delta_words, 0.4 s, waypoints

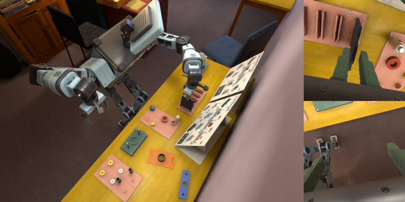R -283 779 452, 0 100 0, -58 0 -81, 110. L 229 953 674, 0 100 0, -58 0 -82, 18. Base. Camera 1112, -1 83 56, 100 1 0

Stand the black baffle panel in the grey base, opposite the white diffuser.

L down 24 B500500500
